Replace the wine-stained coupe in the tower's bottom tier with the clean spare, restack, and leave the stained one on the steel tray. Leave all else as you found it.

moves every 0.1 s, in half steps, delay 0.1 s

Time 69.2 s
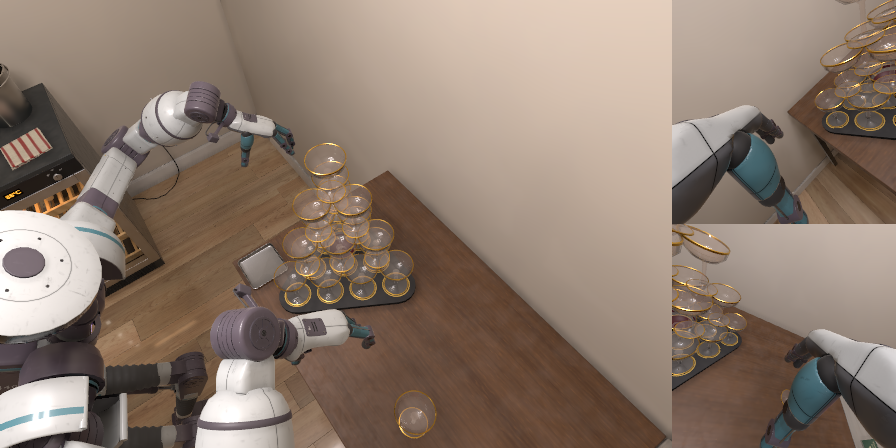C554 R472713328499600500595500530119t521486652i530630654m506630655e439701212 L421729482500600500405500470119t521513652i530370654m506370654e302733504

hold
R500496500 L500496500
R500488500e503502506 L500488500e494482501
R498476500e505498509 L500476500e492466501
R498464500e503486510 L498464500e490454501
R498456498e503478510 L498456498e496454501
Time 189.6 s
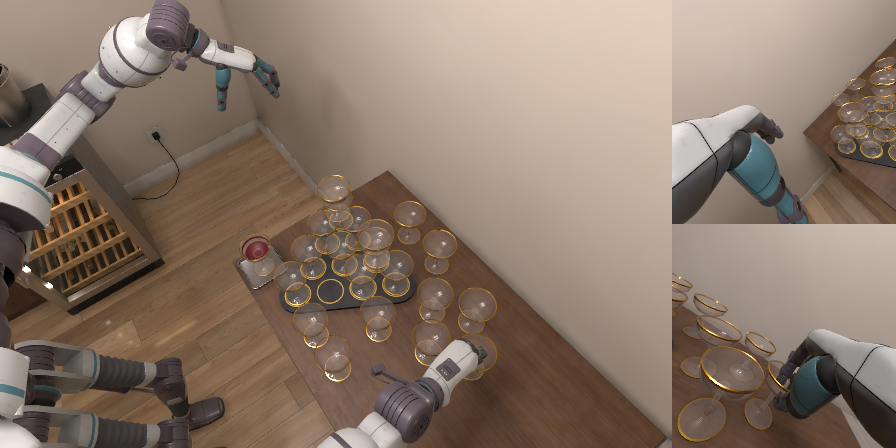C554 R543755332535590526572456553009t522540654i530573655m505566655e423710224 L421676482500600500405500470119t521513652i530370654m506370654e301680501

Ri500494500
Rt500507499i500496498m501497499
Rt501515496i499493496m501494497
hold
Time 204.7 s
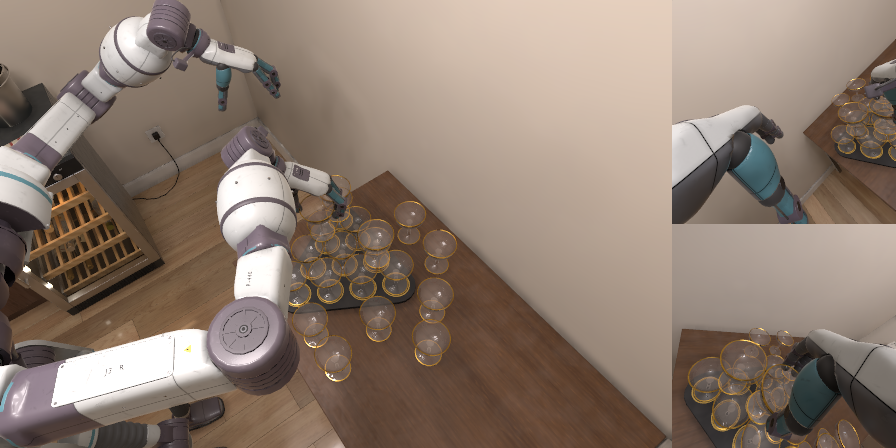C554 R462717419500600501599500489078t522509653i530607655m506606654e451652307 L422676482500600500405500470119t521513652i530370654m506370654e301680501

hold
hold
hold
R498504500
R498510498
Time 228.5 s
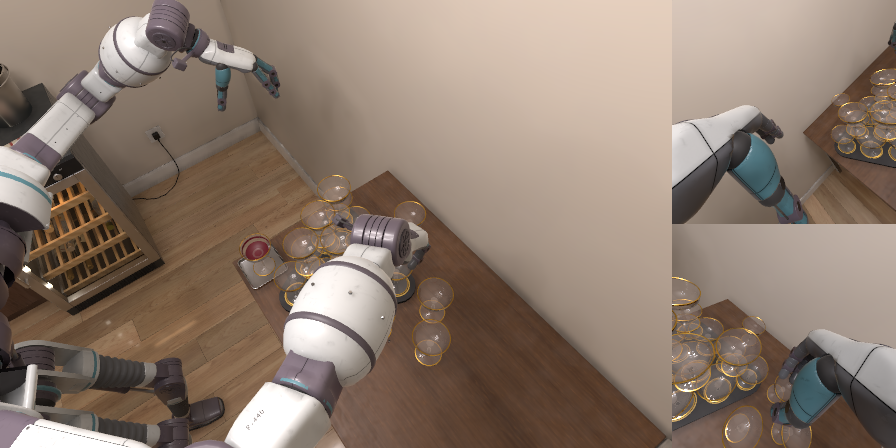C554 R511715371485599492572517567040t521527653i530586655m506589654e449638255 L421676482500600500405500470119t521513652i530370654m506370654e301680501

R588548434489526508500t500502500i500499500m500498500
R581564441491524505500t500502500i500499500m501500500
R570580448491522505500t500506499i500497499m500499499
R552594463492518503500t500502500i500501500m500499500
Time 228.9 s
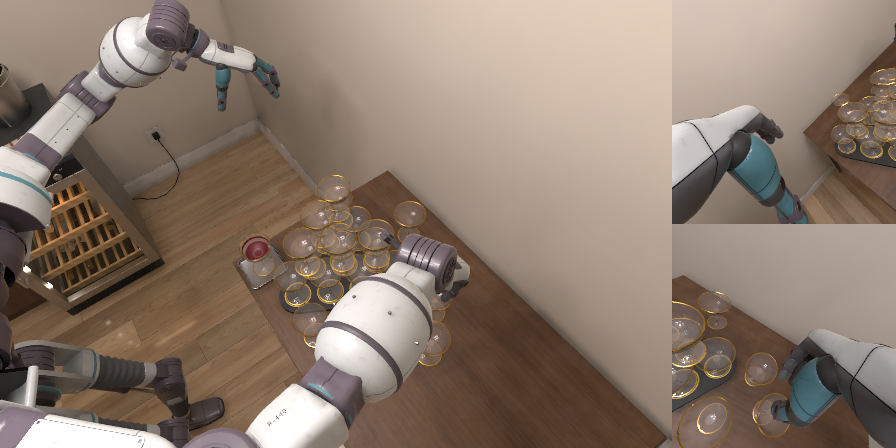C554 R529725357477597489582526551036t521529653i530585655m506586654e451643259 L421676482500600500405500470119t521513652i530370654m506370654e301680501

R533596477494512503500t500503500i500498500
R515580490498506500500t500499501i500502501m500500501
R504552497t500499500
R500524500
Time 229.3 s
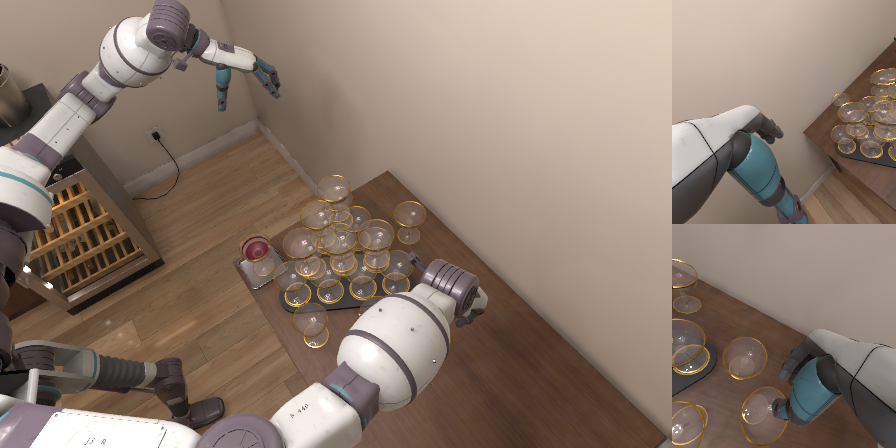C554 R536743351472595487585530542032t521532653i530584655m506585654e453653265 L421676482500600500405500470119t521513652i530370654m506370654e302680501

hold
hold
hold
hold
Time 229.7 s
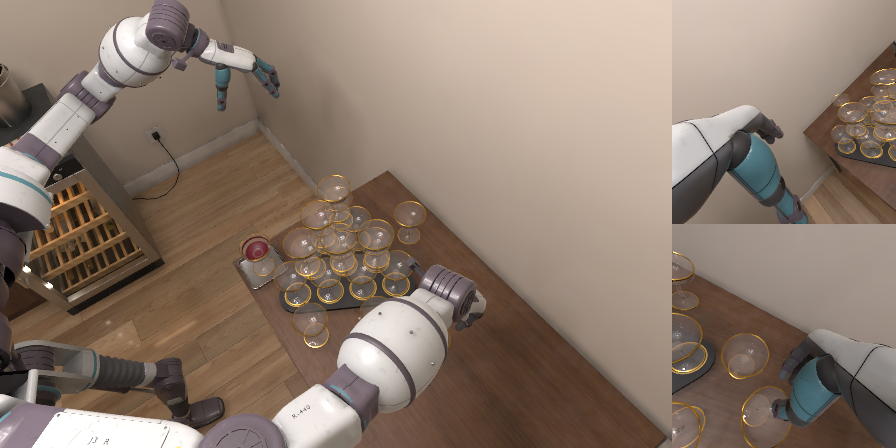C554 R536746351473596488586529542034t521531653i530585655m506585655e453654265 L421676482500600500405500470119t521513652i530370654m506370654e301680501

R502508502t500503500i500495500m500496500
R503516504t500505500i500494500m500494500
R501530504i500494499e502510514
R501538504t500504500i500494499m500494499
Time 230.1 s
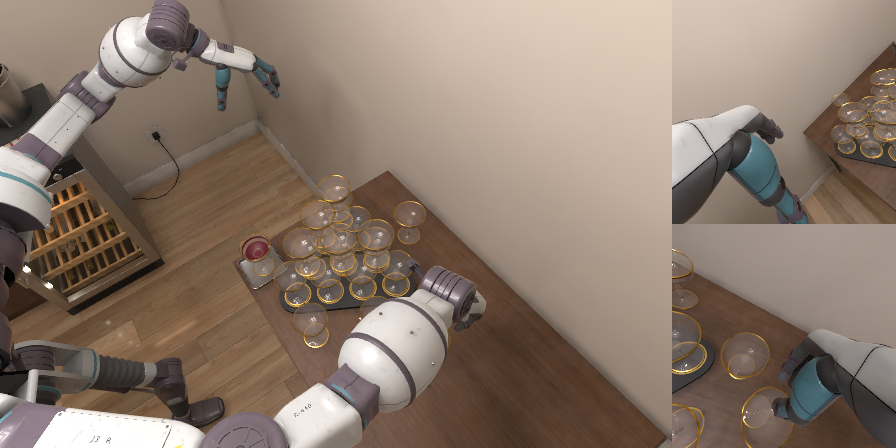C554 R536748352473596488586529542026t521534653i530580655m506581655e453655266 L421676482500600500405500470119t521513652i530370654m506370654e301680501

R500534502t500503500i500495500m500494500
R500528500t500503500m500495500
R500512500t500504500i500496500m500495500
Rt500504500i500495500m500495500
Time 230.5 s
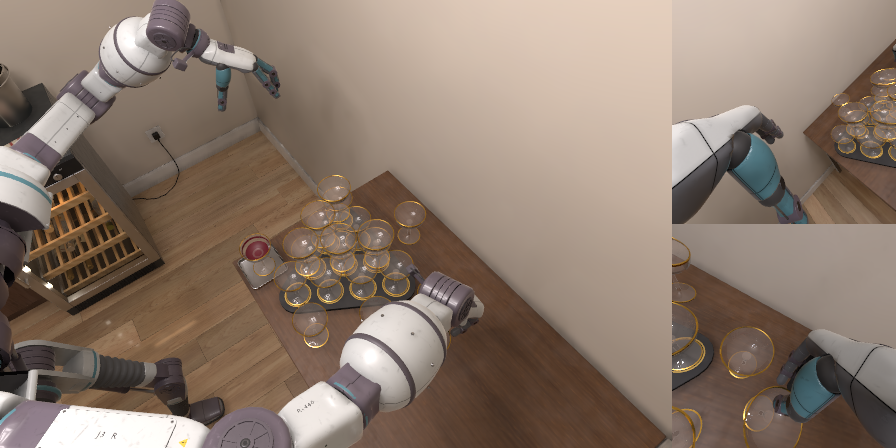C554 R536754352473596487586530542016t522538653i530575655m506574655e453658268 L421676482500600500405500470119t521513652i530370654m506370654e301680501

Rt500504500i500495500m500495500
Rt500504500i500495500m500495500
Rt500504500i500494500m500495500
Rt500504500i500495500m500495500
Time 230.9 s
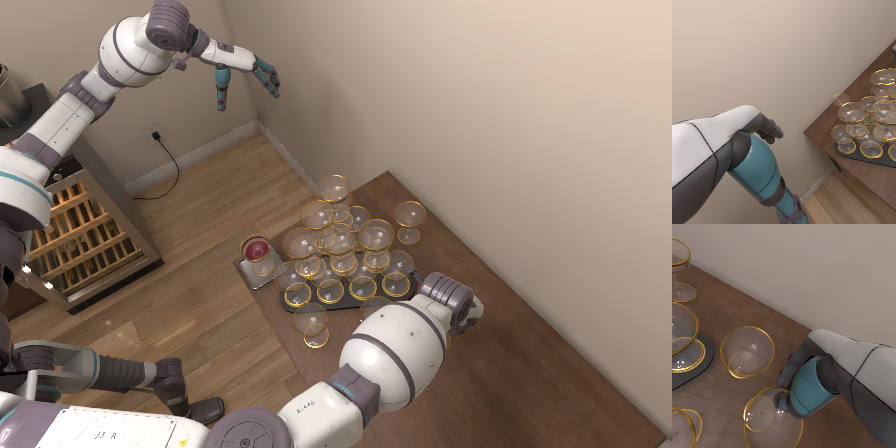C554 R536754352473596488586529542005t522543653i530568655m506568655e453658268 L421676482500600500405500470119t521513652i530370654m506370654e301680501

Rt500505500m500497500
Rt500505499i500496499m500499499
Rt501514495i499491496m500496497
Rt502521491i499486493m501493495
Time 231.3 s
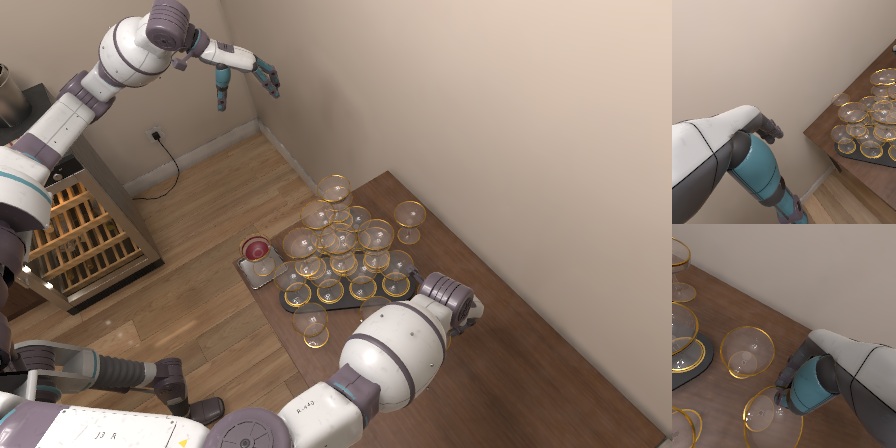C554 R536754352473596488586529542000t522546653i530565655m506565655e453658268 L421676482500600500405500470119t521513652i530370654m506370654e301680501

Rt502522491i499485493m501492496
Rt503522491i499484493
Rm500492497
hold
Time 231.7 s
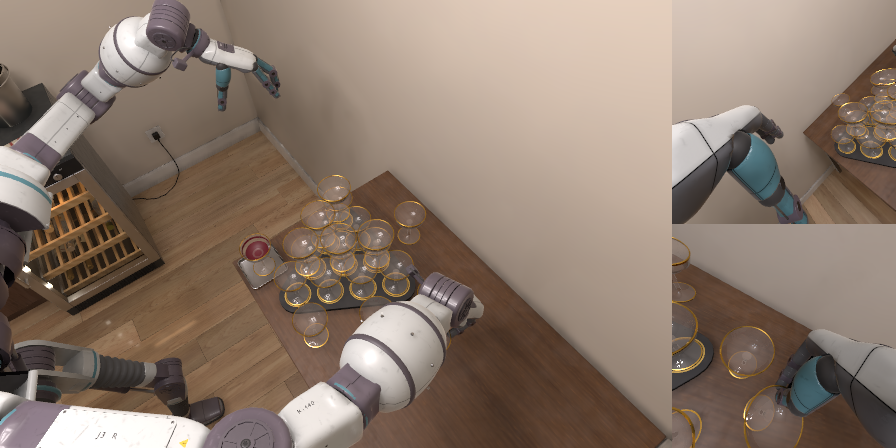C554 R536755352473596488586529542000t521547652i528564654m506564654e453658268 L421676482500600500405500470119t521513652i530370654m506370654e301680501

hold
R500484500
R500466500
R500434502
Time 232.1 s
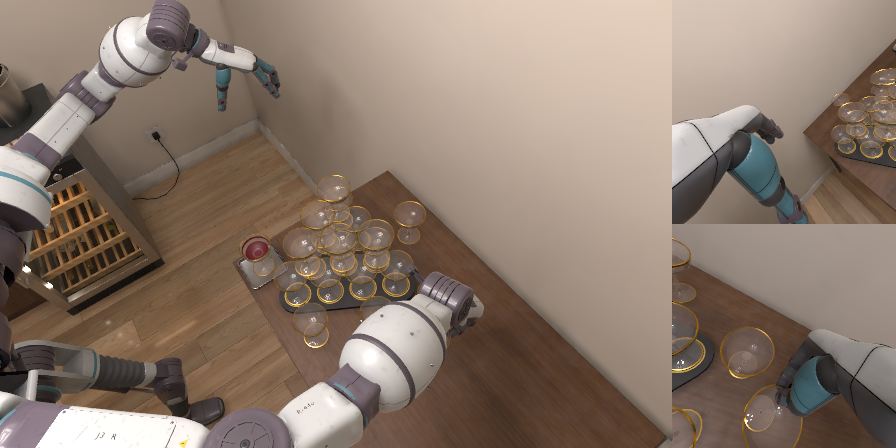C554 R536754352473596488586529542000t521547652i527564654m506563654e453658268 L421676482500600500405500470119t521513652i530370654m506370654e301680501

R497410504
R493390511t503525490i501482492
R488386518498496500500i501481492m501493496
R483388526498494500500e497440504
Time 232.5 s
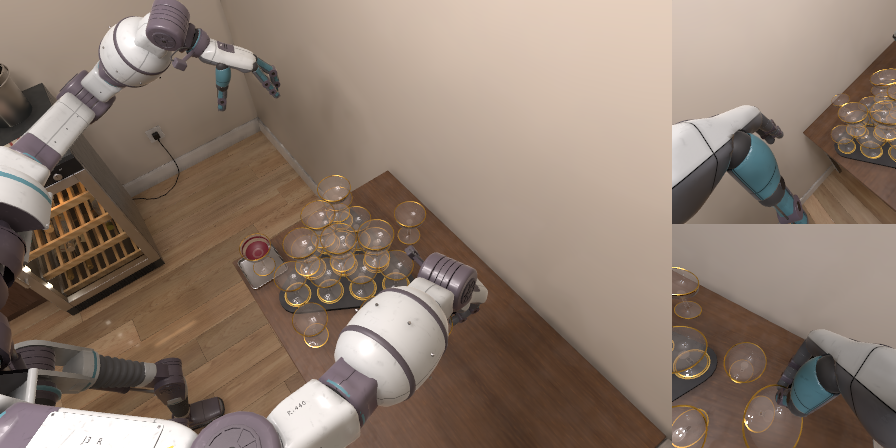C554 R536737353474596488586529543000t521547652i527564654m506563654e452650265 L421676482500600500405500470119t521513652i530370654m506370654e301680501

R479390537500494502500e495440511
R474394546500494502500
R469400555500492502500
R464408563498490502500
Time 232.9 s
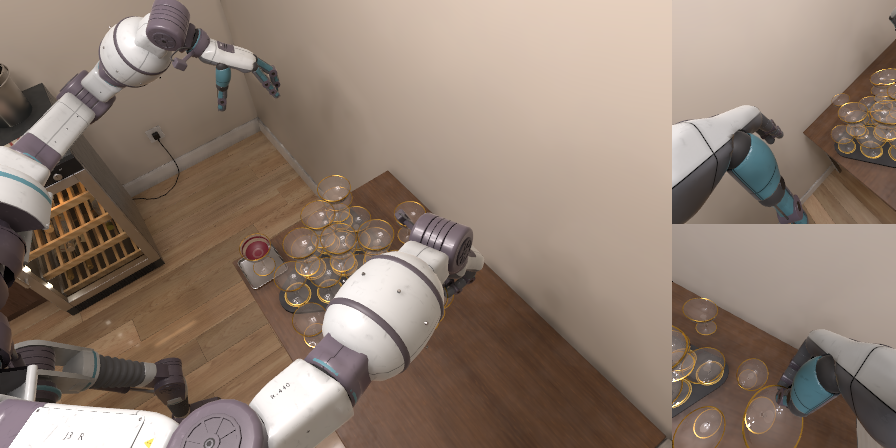C554 R531713361475596487584529546000t521547652i526564654m506563654e451638266 L421676482500600500405500470119t521513652i530370654m506370654e301680501

R461414570498490502500
R456422577500490500500
R454428581500490500500e494460547
R451438585500490502500e493462555
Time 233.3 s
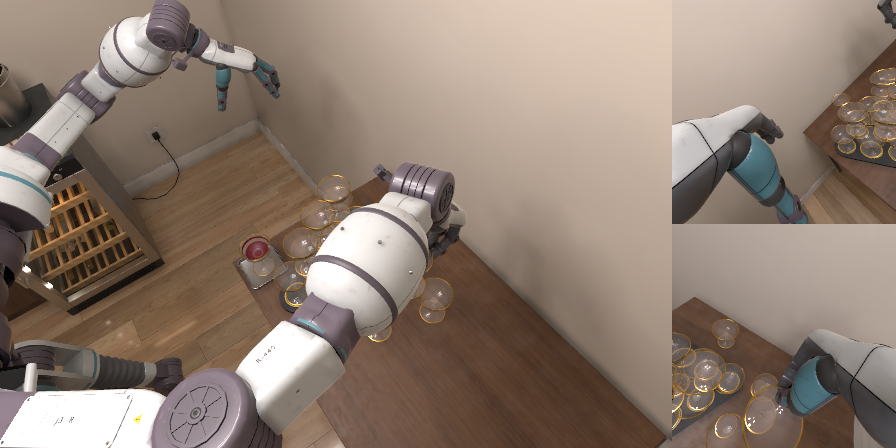C554 R523696375476596485580529552000t521547652i526564654m506563654e451630273 L421676482500600500405500470119t521513652i530370654m506370654e301680501

R449442589500490502500
R446452592500490500500
R446458594500490500500t503526490i503481491m500494497
R444468596500490502500
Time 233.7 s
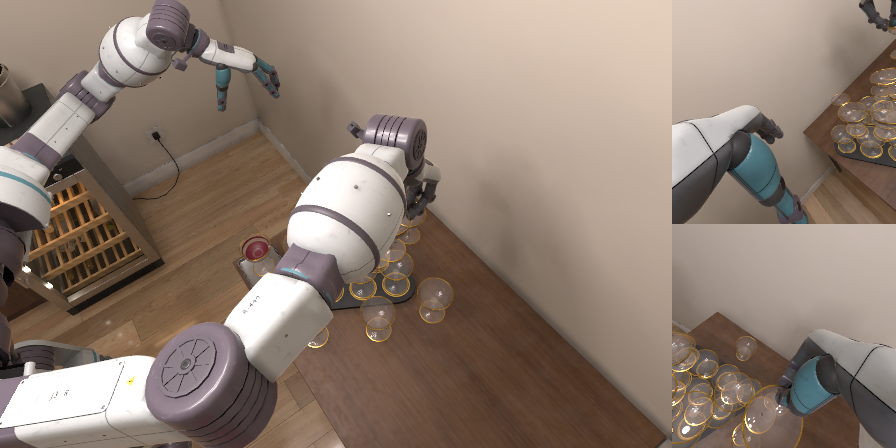C554 R512685393477596483576529558000t521547652i526564654m506563654e449623285 L421676482500600500405500470119t521513652i530370654m506370654e301680501

R443480600500492502500
R443498600500492500500i497486493m501492496
R444518596500492500500e489502572
R451550585500492500500e492516564
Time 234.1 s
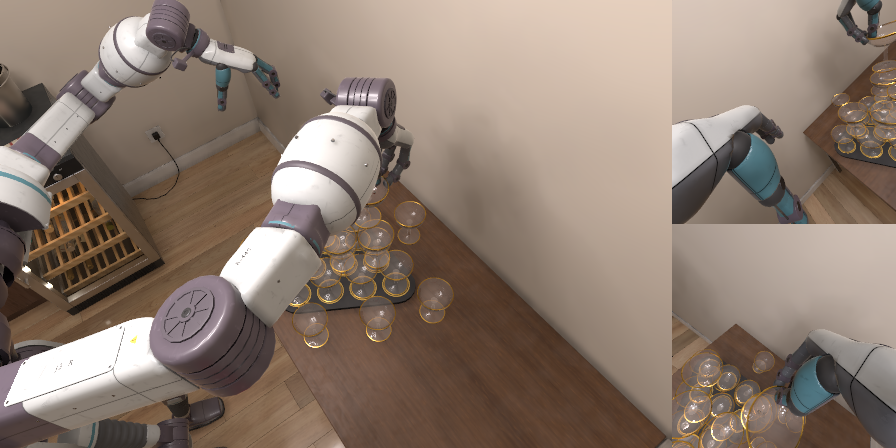C554 R501682413477596482572529562000t522547653i532563654m506564654e448622299 L421676482500600500405500470119t521513652i530370654m506370654e301680501

R459574570500492500500e497530555
R472596550i498483493
R482604535502496500500
R490608519
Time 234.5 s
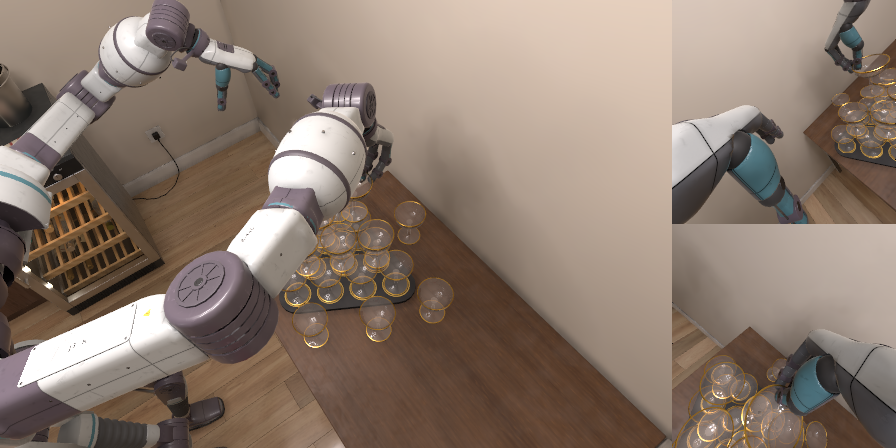C554 R493698427478595480570530565000t522548653i531564654m506564654e447627311 L421676482500600500405500470119t521513652i530370654m506370654e301680501

R495602509
R498576502500500500500
R498548500
R500520500
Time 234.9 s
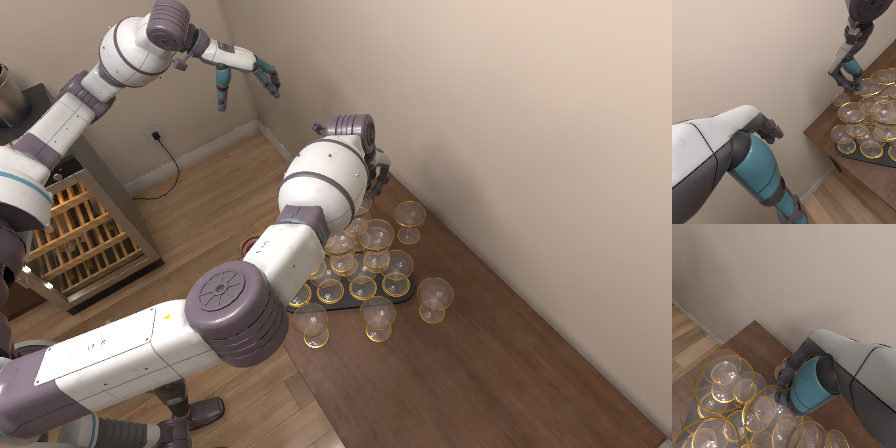C554 R492716429478595480569530566000t522548653i531564655m506564654e448638313 L421676482500600500405500470119t521513652i530370654m506370654e301680501

hold
hold
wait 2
R498504498500500498500
R497510496499500496500
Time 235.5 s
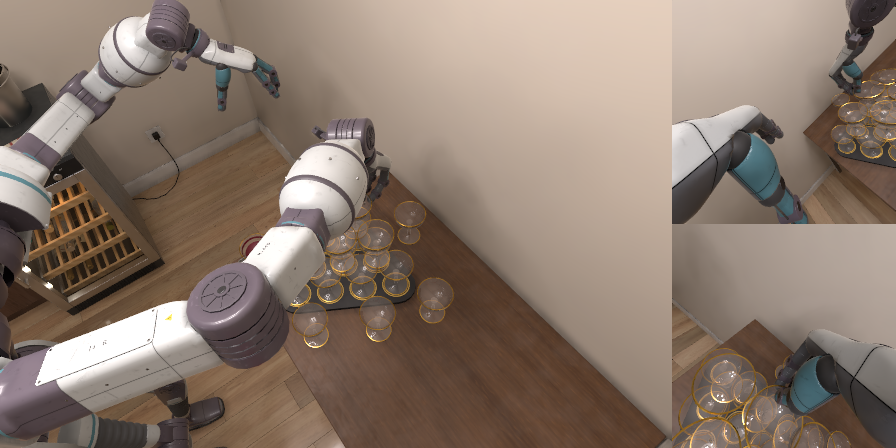C554 R492718428478596480569529566000t522548653i531564655m506564654e449639313 L421676482500600500405500470119t521513652i530370654m506370654e301680501

R496518497501500494500
R498522498501500494500
R498520498e500496498
R500514500e498496502
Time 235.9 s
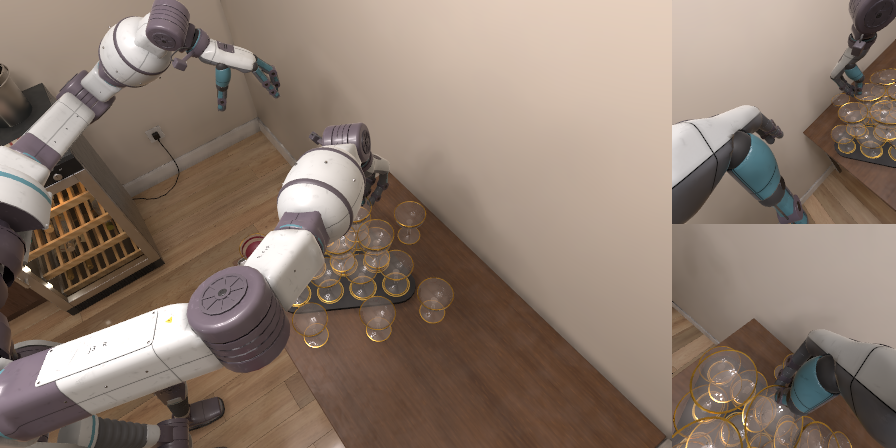C554 R492721428482596481570526566000t522548653i531564655m506564654e449639312 L421676482500600500405500470119t521513652i530370654m506370654e301680501

R500506500
R500502500500502500500
R500500500
hold
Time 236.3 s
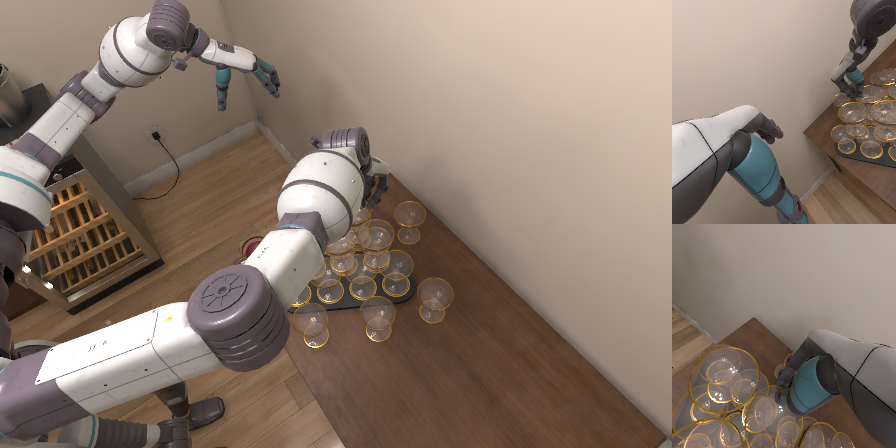C554 R492723428482597481570526566000t522548653i531564655m506564654e449639312 L421676482500600500405500470119t521513652i530370654m506370654e301680501

hold
R500500500500498500500t500513495i499491496m500496498
Rt500501500i500499500m500499500
R500500500500498500500t500499500i500501500m500501500
hold
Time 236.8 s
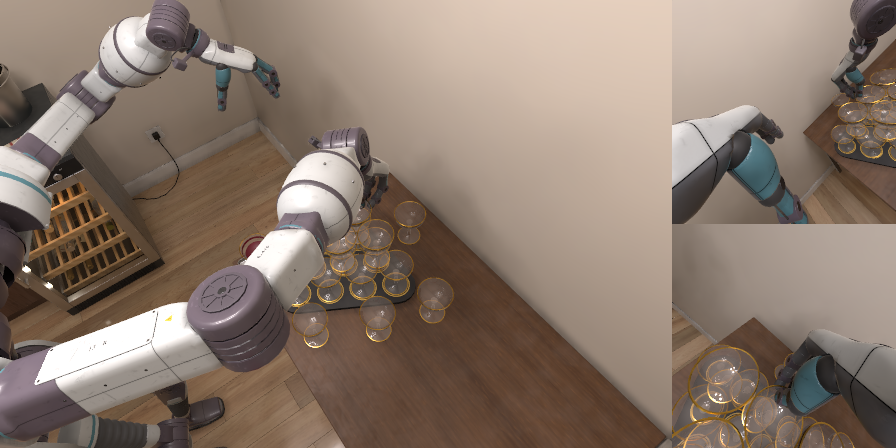C554 R492723428483597481570526567000t522546653i531564655m505564654e449639312 L421676482500600500405500470119t521513652i530370654m506370654e301680501

Rt500500499i500501500m500501500
R498498500i500501500m500502500
R498484500t500496500i500505500m500506500
R504468501t500491500i500513499m500511500
R525450507501504496500t499488500i499515499m500512500
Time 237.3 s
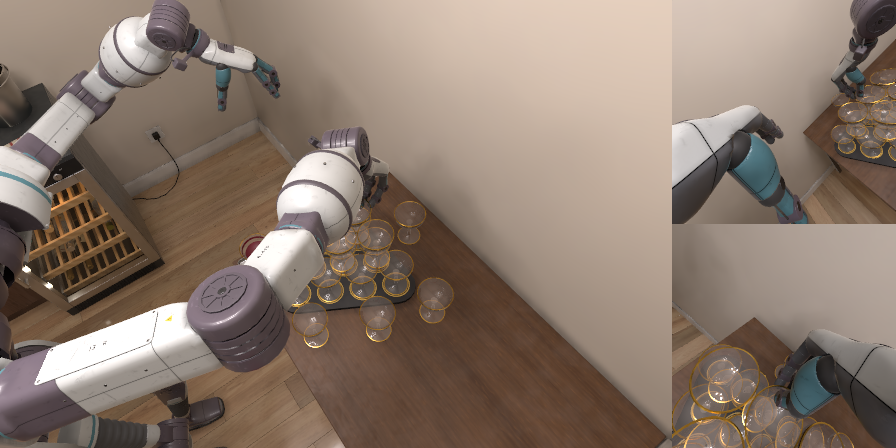C554 R491723428483597481570526567003t522544653i531567655m506568654e449638312 L421676482500600500405500470119t521513652i530370654m506370654e301680501

R548448514505508493500t499488500i499513500m500512500
R578462524509514491500t500489500i499510500m500511500
R599486529512518486500t500490500i499510500m500511500
R601524531514522484500t500489500i500511500m500511500
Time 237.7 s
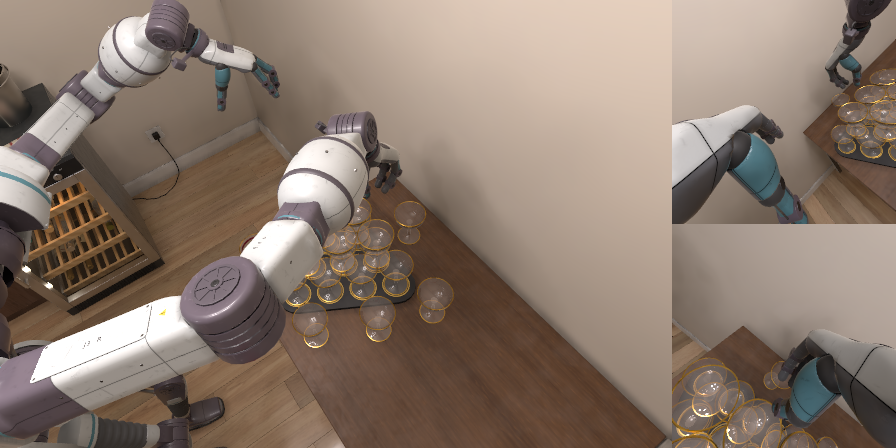C554 R498713430485597484573522565030t521531653i530582654m506581654e448636315 L421676482500600500405500470119t521513652i530370654m506370654e301680501

R590554526516524482500t500489500i500511500m500511500
R563586520516522482500t500488500i500510500m500511500
R540604513512518482500t500489500i500510500m500511500
R519614506508512487500t500489500i500511500m500511500
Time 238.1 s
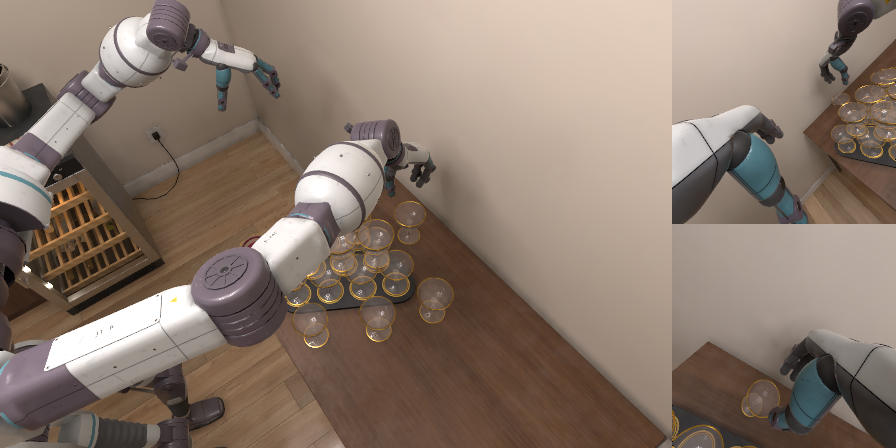C554 R518719436492600495584509554057t521518653i530596654m505596654e446645324 L421676482500600500405500470119t521513652i530370654m506370654e301680501

R510610503505506491500t500489500i500511500m500511500
R504586501t500489500i500511500m500511500
R500556502t500489500i500511500m500510500
R500526500t500489500i500510500m500510500
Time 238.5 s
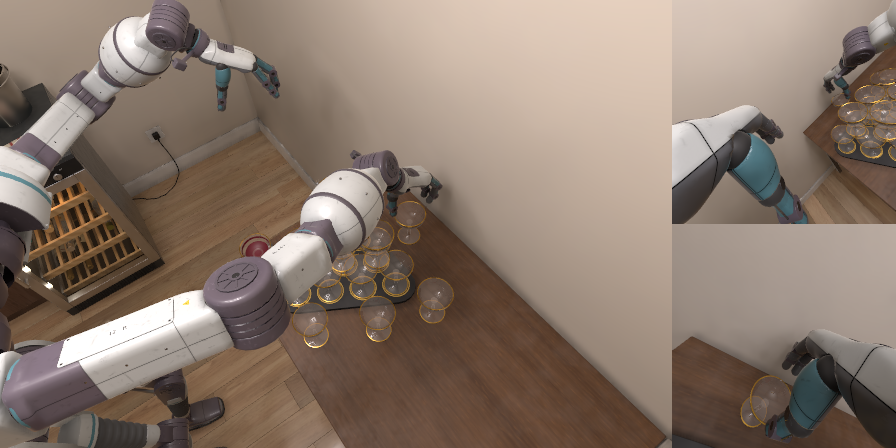C554 R522743438499600500588501548089t521502653i530612654m505612654e445657327 L421676482500600500405500470119t521513652i530370654m506370654e301680501

Rt500492500i500508500m500508500
Rt500497500
R500498500t500501500
hold
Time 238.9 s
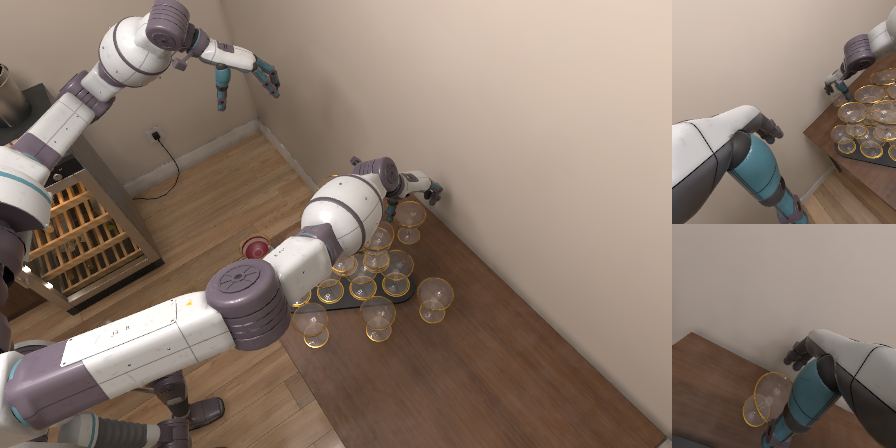C554 R522746438500600500588500548111t521491653i530623654m505623655e445658327 L421676482500600500405500470119t521513652i530370654m506370654e301680501

R500504500
R500512500
R500522500
R500534500
R500536500
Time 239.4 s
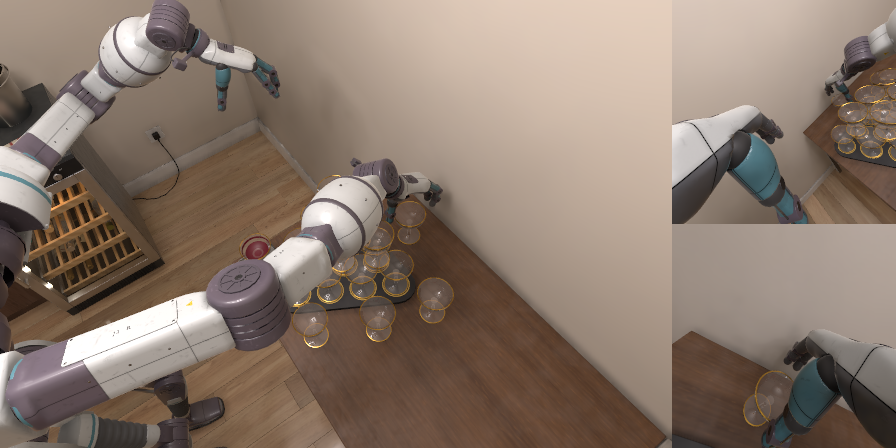C554 R522748438500600500588500548110t521493653i530624654m505623655e445660327 L421676482500600500405500470119t521513652i530370654m506370654e301680501

R500532500
R500516500
hold
hold
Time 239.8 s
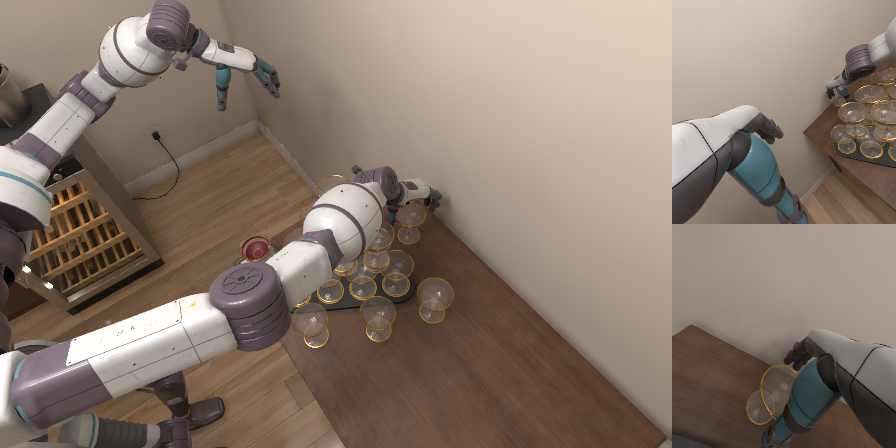C554 R522754438500600500588500548110t521493653i530624654m505623655e444664328 L421676482500600500405500470119t521513652i530370654m506370654e301680501

hold
hold
Rt500503500i500497500m500498500
Rt500507500i500494500m500495500
Rt500509500i500491500m500492500
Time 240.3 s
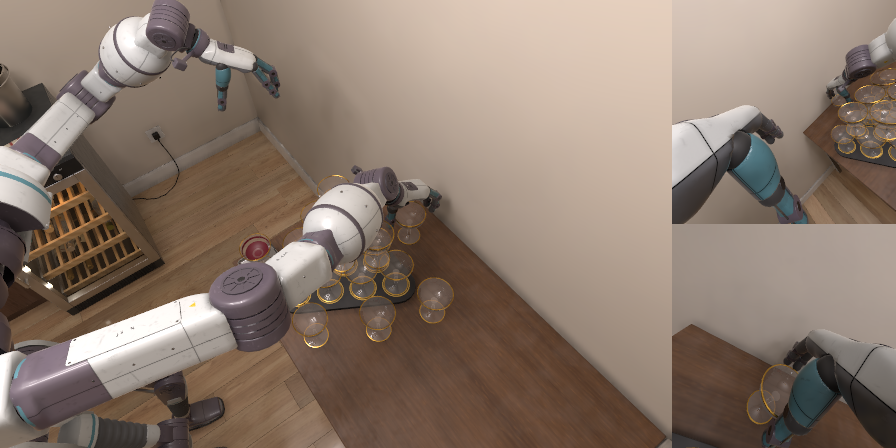C554 R522754437500600500588500548106t521495653i530621654m505622654e444664328 L421676482500600500405500470119t521513652i530370654m506370654e301680501

R500500500t500510500i500490500m500490500
Rt500510500i500490500m500489500
Rt500511500i500490500m500489500
Rt500501500i500490500m500489500
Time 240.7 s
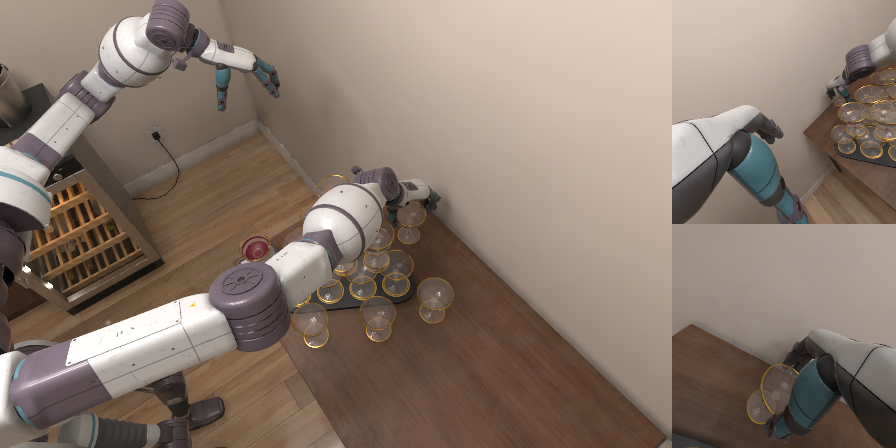C554 R522754437500600500588500548082t521507653i530609654m505609654e444664328 L421676482500600500405500470119t521513652i530370654m506370654e301680501

Rt500502500i500498500m500501500
Rt500508501i500497501m500502500
Rt501515500i500496500m500502499
Rt501514500i500493500m501498499
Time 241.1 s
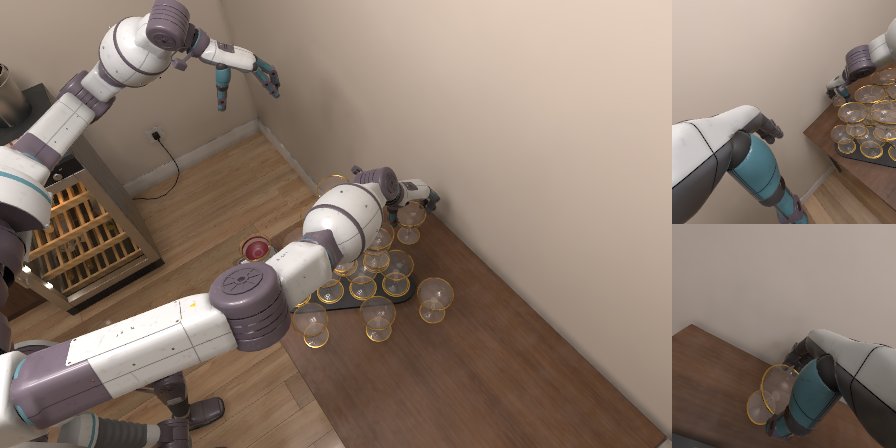C554 R522754437500600500588500548080t521507653i530608655m505608655e444664328 L421676482500600500405500470119t521513652i530370654m506370654e301680501

Ri499491500m501496500
Ri499490500m500495500
hold
Rt501512500
hold
R500492500
R500478500
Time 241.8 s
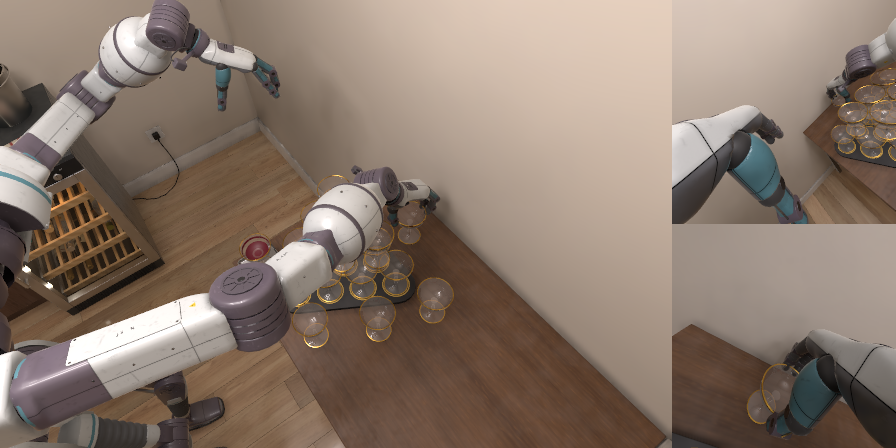C554 R522754437500600500588500548078t521509653i530608655m505607654e444664328 L421676482500600500405500470119t521513652i530370654m506370654e301680501

R500452500
R498420500
R498396500
R496384499
